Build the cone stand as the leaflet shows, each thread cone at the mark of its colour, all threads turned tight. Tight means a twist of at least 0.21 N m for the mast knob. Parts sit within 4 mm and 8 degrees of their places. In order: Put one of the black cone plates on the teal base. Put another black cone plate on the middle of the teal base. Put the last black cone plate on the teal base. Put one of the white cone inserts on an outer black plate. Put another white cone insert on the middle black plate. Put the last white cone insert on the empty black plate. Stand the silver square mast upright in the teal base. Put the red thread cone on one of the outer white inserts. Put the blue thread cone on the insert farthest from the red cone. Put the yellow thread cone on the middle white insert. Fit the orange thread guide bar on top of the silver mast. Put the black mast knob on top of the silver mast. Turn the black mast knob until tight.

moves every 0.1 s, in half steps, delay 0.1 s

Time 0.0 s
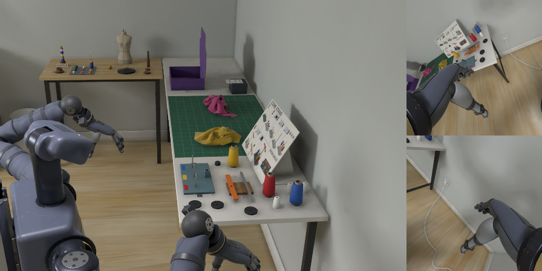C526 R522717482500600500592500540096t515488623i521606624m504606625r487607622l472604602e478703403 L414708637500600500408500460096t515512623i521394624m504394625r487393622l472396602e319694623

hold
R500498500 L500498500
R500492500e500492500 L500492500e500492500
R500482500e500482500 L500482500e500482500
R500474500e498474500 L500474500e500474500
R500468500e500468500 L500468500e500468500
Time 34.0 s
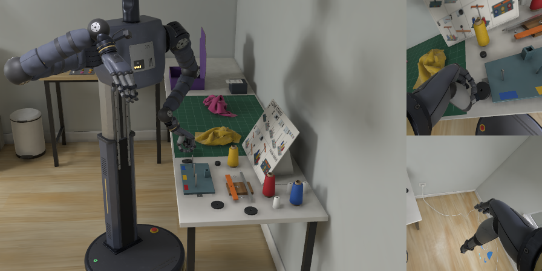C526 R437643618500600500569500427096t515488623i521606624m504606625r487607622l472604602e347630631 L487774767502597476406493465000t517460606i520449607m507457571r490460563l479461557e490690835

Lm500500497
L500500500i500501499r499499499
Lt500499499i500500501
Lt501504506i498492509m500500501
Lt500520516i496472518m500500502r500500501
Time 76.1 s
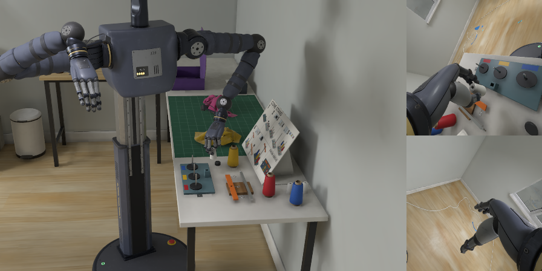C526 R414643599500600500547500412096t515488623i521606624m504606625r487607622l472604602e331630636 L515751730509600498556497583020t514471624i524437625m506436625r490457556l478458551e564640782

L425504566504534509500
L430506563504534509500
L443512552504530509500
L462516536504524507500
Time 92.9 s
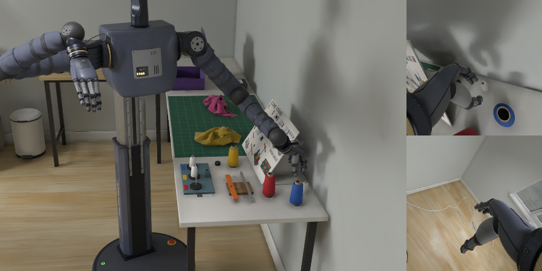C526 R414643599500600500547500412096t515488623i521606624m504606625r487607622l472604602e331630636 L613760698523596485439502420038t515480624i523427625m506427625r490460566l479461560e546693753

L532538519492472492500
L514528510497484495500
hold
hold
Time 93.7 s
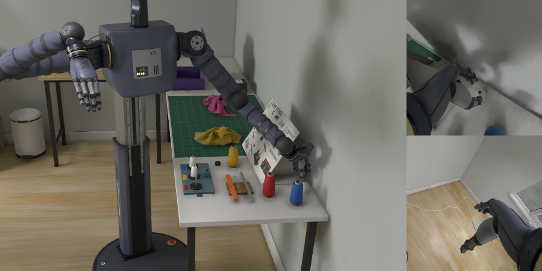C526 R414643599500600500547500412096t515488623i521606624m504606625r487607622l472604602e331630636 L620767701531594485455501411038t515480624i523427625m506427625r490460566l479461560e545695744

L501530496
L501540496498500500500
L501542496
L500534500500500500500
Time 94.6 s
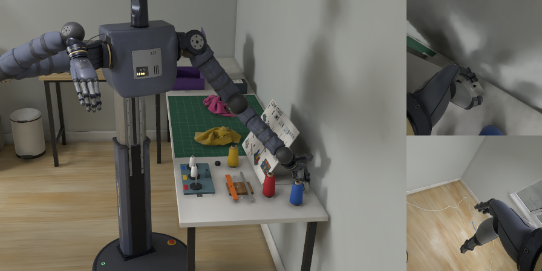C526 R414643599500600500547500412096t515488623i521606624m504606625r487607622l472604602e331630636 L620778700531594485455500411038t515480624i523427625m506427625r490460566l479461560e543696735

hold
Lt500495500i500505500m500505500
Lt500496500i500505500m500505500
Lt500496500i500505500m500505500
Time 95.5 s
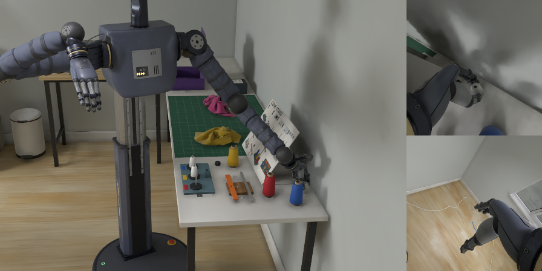C526 R414643599500600500547500412096t515488623i521606624m504606625r487607622l472604602e331630636 L620778700531594485455500411023t515473624i524436625m507435626r490460566l478461560e543696735

L500500500i498512496m499512495r500500497l501499497
Li498513496m500513495r500500497
Lt502476492r500500497l500500498
Lr500500497l500500498
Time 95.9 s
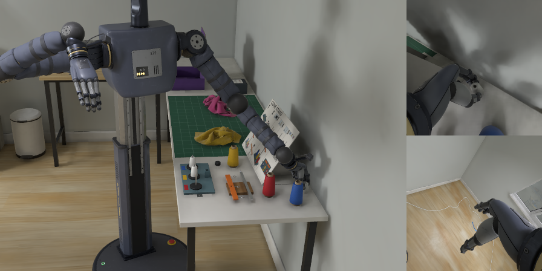C526 R414643599500600500547500412096t515488623i521606624m504606625r487607622l472604602e331630636 L621778700531594485455500411020t515471624i524436625m506436625r490460562l479460556e543696735

hold
L500492500r500499497l500499498
L500476500
L502454500
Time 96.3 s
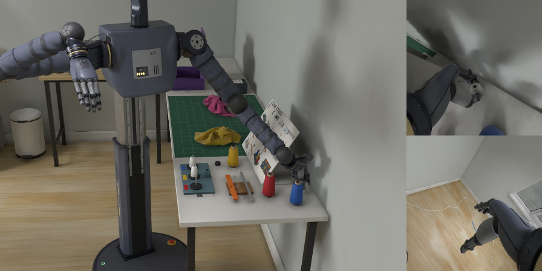C526 R414643599500600500547500412096t515488623i521606624m504606625r487607622l472604602e331630636 L620777700531594485455500411020t515472624i524437625m507436625r490460558l479460553e543696735

L502430500r499499499l500499498
L495414497500506502500
L484406492500520506500e519480569
L472418487501534511500i498512496r500498499e521474571
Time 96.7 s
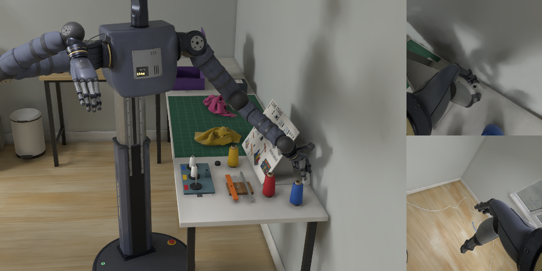C526 R414643599500600500547500412096t515488623i521606624m504606625r487607622l472604602e331630636 L620760700529594484452500412020t515472624i524437625m507436625r490459557l478458551e546693749

L463442482501544513500e516474566
L460462479500550515500
L460474477502554517500
L458482477502554515500
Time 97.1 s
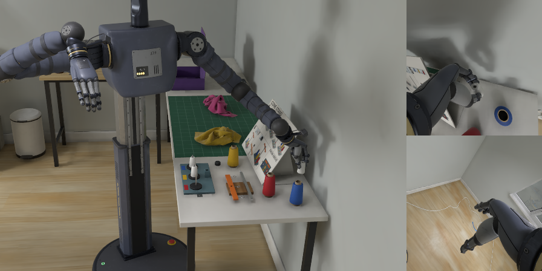C526 R414643599500600500547500412096t515488623i521606624m504606625r487607622l472604602e331630636 L612749696516596478429496430020t515472624i524437625m507436625r490457556l478458551e549689760

L456488476500552515500
L452490479498552514500
L446492484499554512500e514464541
L439494488498554510500
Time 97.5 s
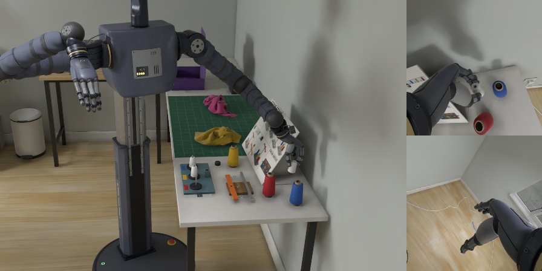C526 R414643599500600500547500412096t515488623i521606624m504606625r487607622l472604602e331630636 L601746691496597477408487464020t515472624i524437625m507436625r490457556l478458551e551684768

L430496490496554507500
L423498495495554505500
L416498499495554503500
L408500505493552502500
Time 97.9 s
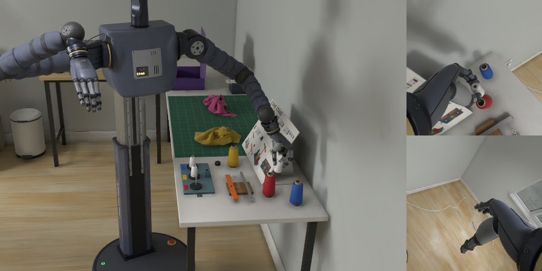C526 R414643599500600500547500412096t515488623i521606624m504606625r487607622l472604602e331630636 L585745689481596480402482505020t515472624i524437625m507436625r490457556l478458551e553676778

L401504510490552499500
L398506513488550497500e499462537
L397508517488546497500
L396508519488544497500
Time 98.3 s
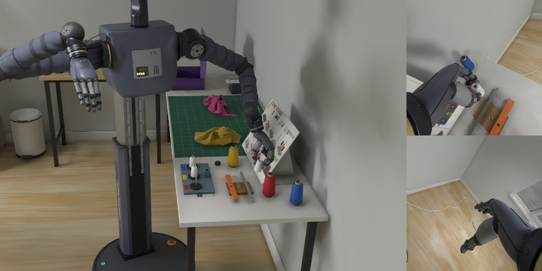C526 R414643599500600500547500412096t515488623i521606624m504606625r487607622l472604602e331630636 L563746691475595483412484544020t515472624i524437625m507436625r490457556l478458551e553668787

L396508521486544497500t504475491m499513494
L396508521486546497500
L398508521488546497500
L398506519490546498500
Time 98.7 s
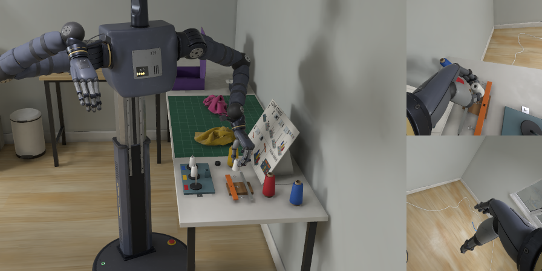C526 R414643599500600500547500412096t515488623i521606624m504606625r487607622l472604602e331630636 L537748696471594483435494576020t515471624i524436625m507436625r490457556l478458551e548665795

L396506519492548498500
L400506518494552500500
L405504517496554501500
L414506515498552501500
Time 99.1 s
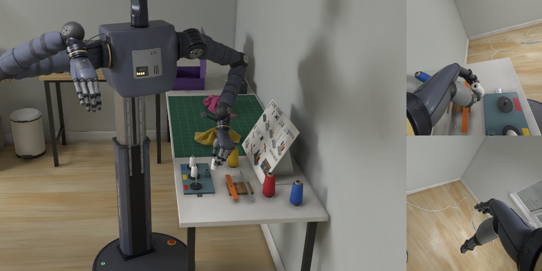C526 R414643599500600500547500412096t515488623i521606624m504606625r487607622l472604602e331630636 L517749700468594488463499593020t516471624i524436625m507436625r490457556l478458551e548665795

L427514512500550500500
L450524508500542500500
L476530504500530500500
L491524502500518500500
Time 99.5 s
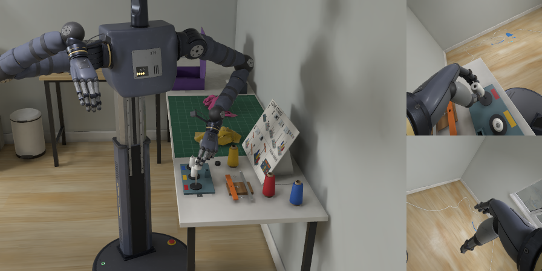C526 R414643599500600500547500412096t515488623i521606624m504606625r487607622l472604602e331630636 L500752703466594499500501600020t516471624i524436625m507436625r490457556l478458551e553666787

L498512501
hold
L500500500
Lt502476491
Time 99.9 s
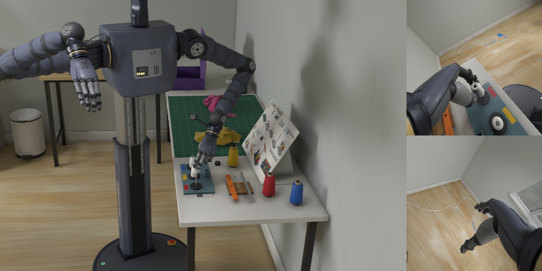C526 R414643599500600500547500412096t515488623i521606624m504606625r487607622l472604602e331630636 L499755703466594502508501600020t516471624i524436625m507436625r490457556l478458551e555668783

L500502498
L499506496499500498500
L499512496499500496500
L500516498
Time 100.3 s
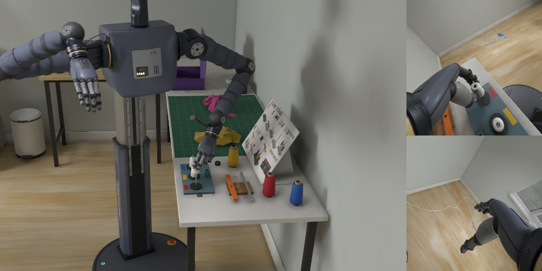C526 R414643599500600500547500412096t515488623i521606624m504606625r487607622l472604602e331630636 L499756703467594502508501600020t515471624i524436625m507436625r490457556l478458551e554669783

L500520500
L500524500
L500532500
L500540500
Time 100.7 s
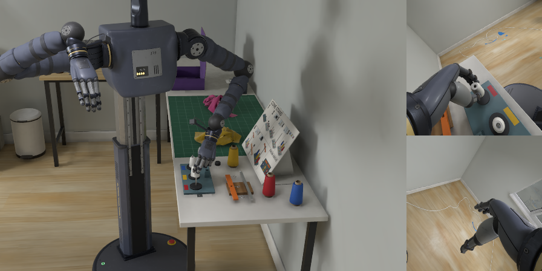C526 R414643599500600500547500412096t515488623i521606624m504606625r487607622l472604602e331630636 L499762703468595502508501600020t515471624i524436625m507436625r490457556l478458551e552673783

L500544500
L500542500
L500534500
L500524500
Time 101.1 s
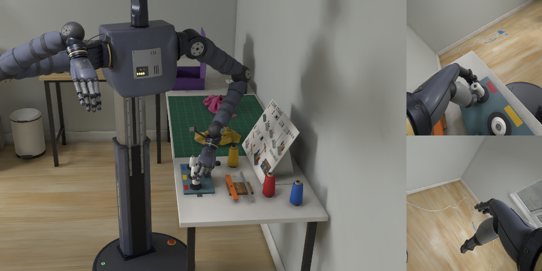C526 R414643599500600500547500412096t515488623i521606624m504606625r487607622l472604602e331630636 L499771703468595502508501600020t515472624i524437625m507436625r490457556l478458551e550677781

L500514500
hold
hold
Lt502481495i498509498m499510496
L502500500t501494499i499503499m500503499
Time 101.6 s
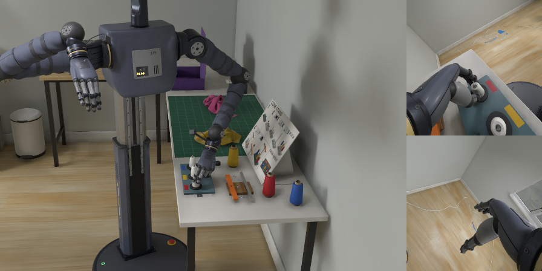C526 R414643599500600500547500412096t515488623i521606624m504606625r487607622l472604602e331630636 L499773703468595502508501600020t515472624i524437625m507436625r490457556l478458551e549679781

L502498500t500501500i500499500m500499500
L500496500t500502500i500498500m500498500
L500484500t500503500i500497500m500497500
L500468500t500503500i500496500m500496500
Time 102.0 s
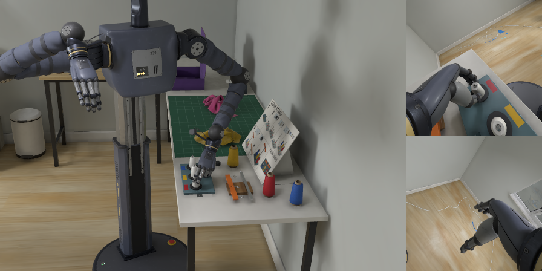C526 R414643599500600500547500412096t515488623i521606624m504606625r487607622l472604602e331630636 L499773703468595502508501600024t515474624i524435625m507435625r490457556l478458551e549679781

L501450496500502500500t500505500i500493500m500493500r500502504l500501504
L502436486499506498500r500501504l500501503
L511438457496518491500r500502506l501502506
L518446430493530486500r500500504l500501503
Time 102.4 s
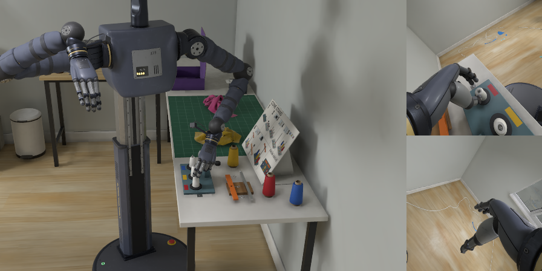C526 R414643599500600500547500412096t515488623i521606624m504606625r487607622l472604602e331630636 L499762701469595502510501600036t515479624i524428625m507428625r490458559l478459554e553673781

L524452415494534484500r500500503l500500503e541488422
L523458411496534484500r500500502l500500502e532494422
L522458413495532486500r500500502
L522456413493530488500
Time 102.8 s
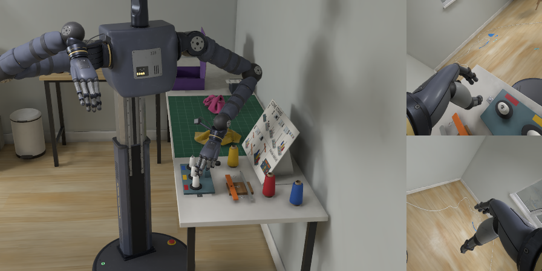C526 R414643599500600500547500412096t515488623i521606624m504606625r487607622l472604602e331630636 L505751682483598504536503593038t515480624i524427625m507427625r490459564l478460558e563670761

L522458413495528488500r500500502l501500501
L522458413495526488500r500501501
L523460417495526488500r500501501
L521466427495526488500
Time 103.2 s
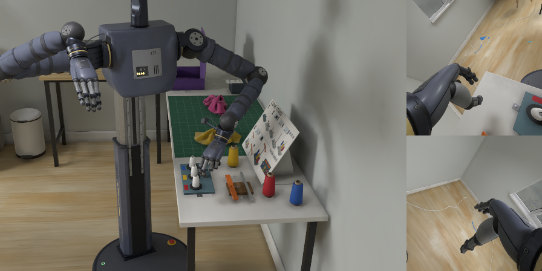C526 R414643599500600500547500412096t515488623i521606624m504606625r487607622l472604602e331630636 L510742665491600503553502584038t515480624i524427625m507427625r490459566l479461559e565669749

L514476446494520490500
L509484465496514493500
L504492485499508496500
hold
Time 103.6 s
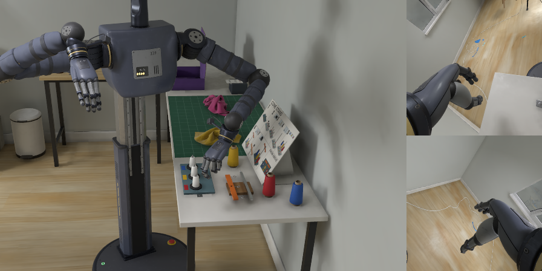C526 R414643599500600500547500412096t515488623i521606624m504606625r487607622l472604602e331630636 L513737652499600500566501575038t515480624i524427625m507427625r490460566l479461559e565668738

hold
L500500500
hold
B500500507
B500500520
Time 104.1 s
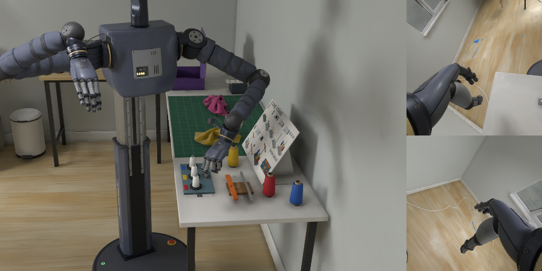C526 R414643599500600500547500412096t515488623i521606624m504606625r487607622l472604602e331630636 L514737652500600500567500574038t515480624i524427625m507427625r490460566l479461559e565668737

L501500502 B500500535
R506500501 B500500547
B500500556
R506498501 L503500503 B500500564
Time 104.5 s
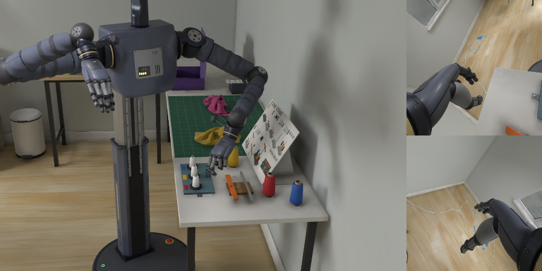C526 R427643597500600500555500416096t515488623i521606624m504606625r487607622l472604602e341630626 L521736660500600500560500580038t515480624i524427625m507427625r490460566l479461559e564668749

B500500570
B500500573
R500500502 B500500572
B500500569
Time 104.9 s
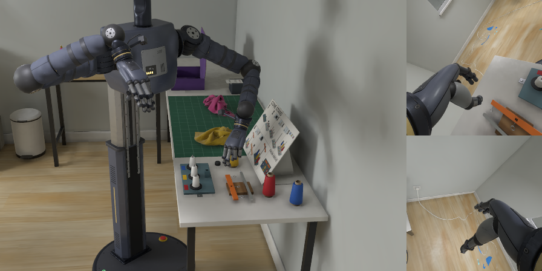C526 R456643599500600500571500430096t515488623i521606624m504606625r487607622l472604602e366630609 L535736680500600500542500591038t515480624i524427625m507427625r490460566l479461559e558668777

B501500563
B501500555
B500500545
R497500497 B500500533
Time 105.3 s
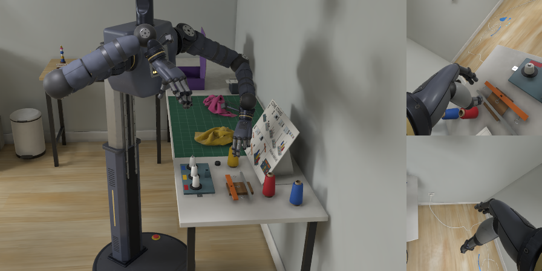C526 R482643606500600500584500445096t515488623i521606624m504606625r487607622l472604602e392630598 L544737701500600500523500597038t515480624i524427625m507427625r490460566l479461559e547668800

B500500519
L497500497
R497500497
hold
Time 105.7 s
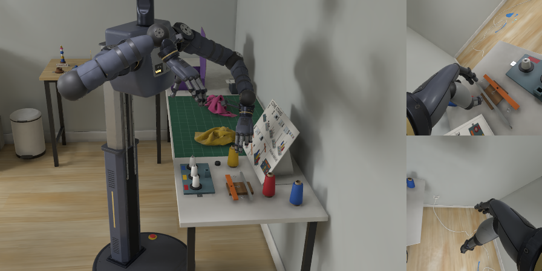C526 R491643610500600500587500451096t515488623i521606624m504606625r487607622l472604602e401630596 L545737708500600500516500599038t515480624i524427625m507427625r490460566l479461559e542668808

R498500500
hold
hold
hold
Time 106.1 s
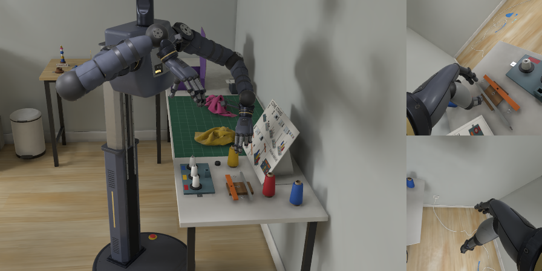C526 R490643609500600500587500451096t515488623i521606624m504606625r487607622l472604602e400630596 L545737708500600500517500599038t515480624i524427625m507427625r490460566l479461559e543668807

hold
L500500500500490500500t500499500i500502500m500502500
L502504500500480500500t500495500i500505500m500505500
L503514503500466500500i500505500m500505500
